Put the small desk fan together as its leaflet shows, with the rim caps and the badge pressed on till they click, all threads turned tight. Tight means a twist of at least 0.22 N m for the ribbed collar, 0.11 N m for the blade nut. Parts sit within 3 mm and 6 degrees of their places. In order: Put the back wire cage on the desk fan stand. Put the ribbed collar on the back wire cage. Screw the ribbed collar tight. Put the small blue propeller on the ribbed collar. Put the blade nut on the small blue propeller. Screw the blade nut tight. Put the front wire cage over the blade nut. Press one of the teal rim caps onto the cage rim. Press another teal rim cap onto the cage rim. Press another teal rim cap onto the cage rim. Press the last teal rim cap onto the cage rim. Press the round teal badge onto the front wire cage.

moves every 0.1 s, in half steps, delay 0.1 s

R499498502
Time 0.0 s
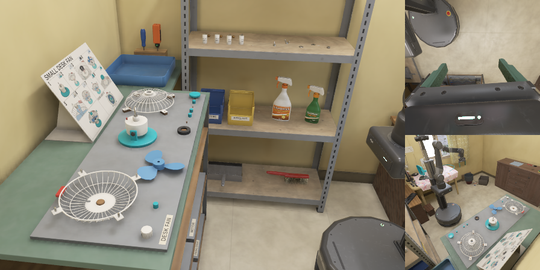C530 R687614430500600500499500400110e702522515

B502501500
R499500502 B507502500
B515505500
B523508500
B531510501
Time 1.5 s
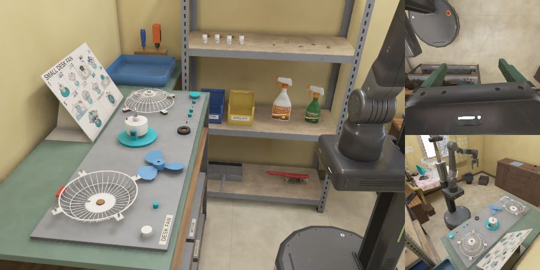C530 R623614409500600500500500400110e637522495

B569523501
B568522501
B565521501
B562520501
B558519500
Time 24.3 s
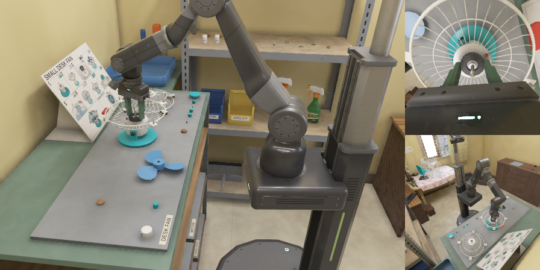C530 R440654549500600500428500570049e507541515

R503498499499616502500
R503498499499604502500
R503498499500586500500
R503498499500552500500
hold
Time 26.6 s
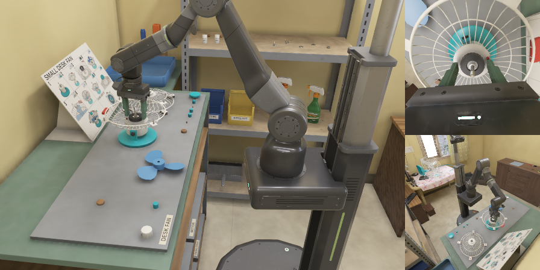C530 R440654549500600500401500515061e507540515

R501498498500386500500
R503498499500386500500
R503498499500386500500
R503498499500386500500
R501500498500386500500
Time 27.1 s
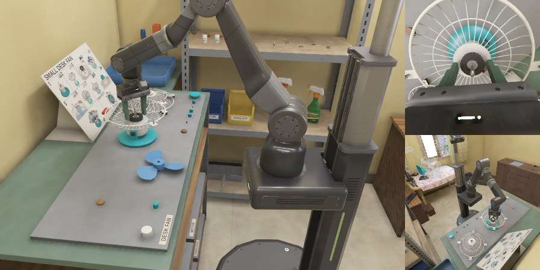C530 R440654549500600500430500429061e507540515

R501498498500386500500
R503498499500388500500
R503498499500388500500
R503498499500386500500
R503498499500386500500
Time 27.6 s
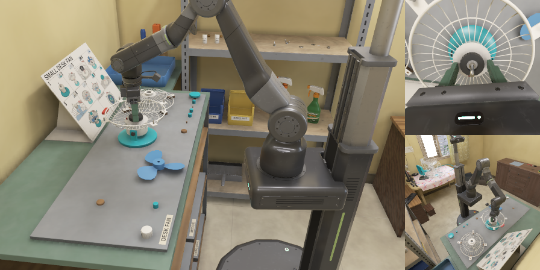C530 R440654549500600500526500404061e507540515

R503498499500386500500
R502498501500386500500
R500498500499386502500
R501498498499388502500
R503498499500388500500
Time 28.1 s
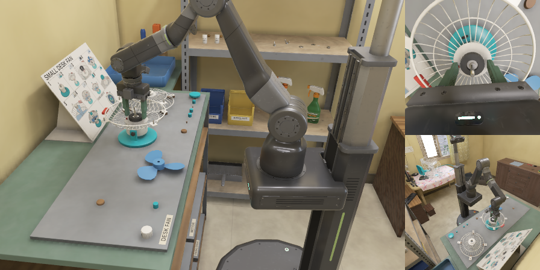C530 R440653549500600500597500475061e507540515

R503498499500386500500
R503498499500394500500
R503498499500408500500
R501498498500434500460
R501498498500468500460
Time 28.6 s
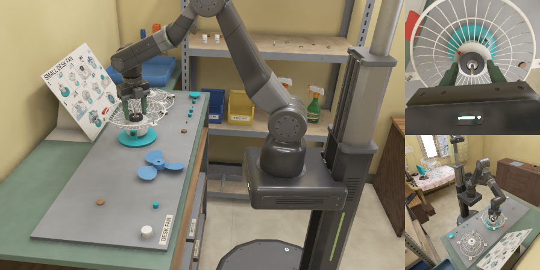C530 R440653549501600500570500571061e507540515

R503498499499492502460
R503498499499500502460
R503498499500500500490
R503498499500500500490
R503498499500518500490
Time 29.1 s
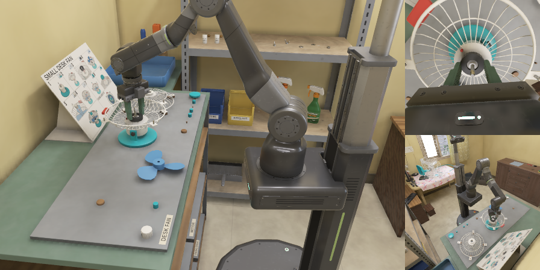C530 R440653549500600500564500576047e507540515

R503500499500550500500
R503500499500580500500
R503500499500600500500
R503500499500610500500
R503500499500614500500
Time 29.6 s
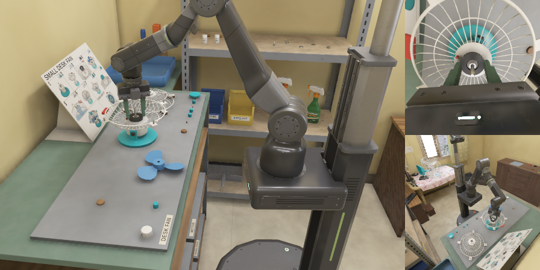C530 R440653549500600500599500514047e507540515

R503500499500614500500
R503500499500614500500
R503500499500614500500
R503500499500614500500
R503500499500614500500
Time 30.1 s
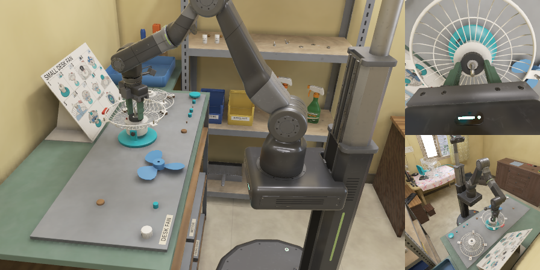C530 R440653549500600500561500421047e507540515

R503500499500616500500
R503500499500616500500
R503500499500614500500
R503500499500614500500
R503500499500614500500
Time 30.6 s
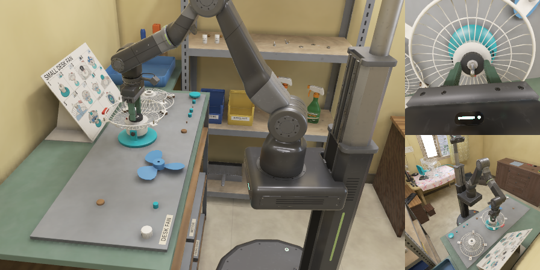C530 R440654549500600500471500404047e507540515

R503500499500614500500
R503500499500614500500
R503500499500614500500
R503500497500614500500
R503500497500614500500
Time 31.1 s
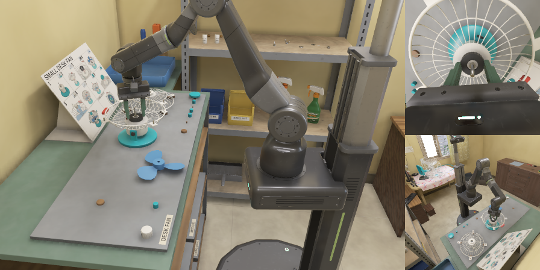C530 R440654549500600500402500478047e507540515

R503500499500614500500
R503500499500614500500
R503500499500616500500
R503500499500616500500
R501500498500614500500
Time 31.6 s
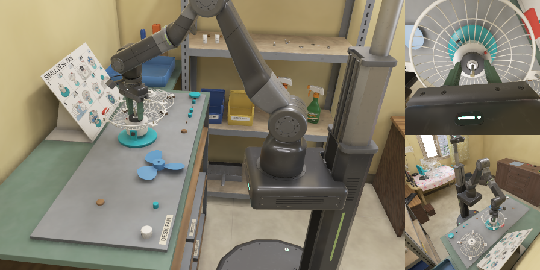C530 R440654549500600500441500581047e507540515

R501500498500606500500
R501500498500594500500
R501500498500566500500
R501500498500530500500
R503500499500508500500
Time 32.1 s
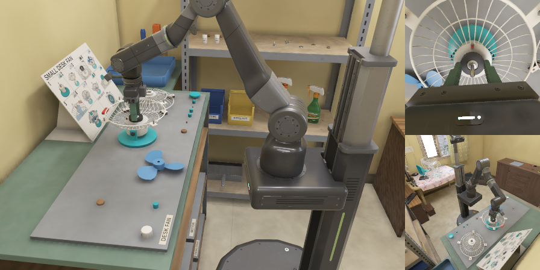C530 R440654549500600500507500600047e507541515

hold
hold
R503500499500500500514
hold
hold
hold
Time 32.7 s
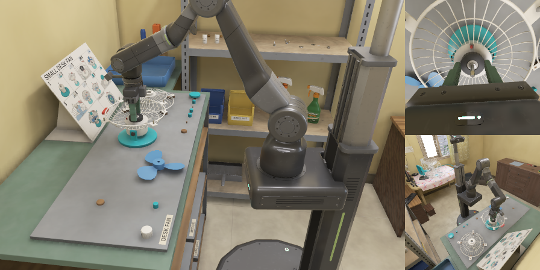C530 R440654549500600500508500600061e507541515

R501498498500480500500
R501498498500448500500
R501498498499416502500
R503498499499394502500
R503498499500384500500
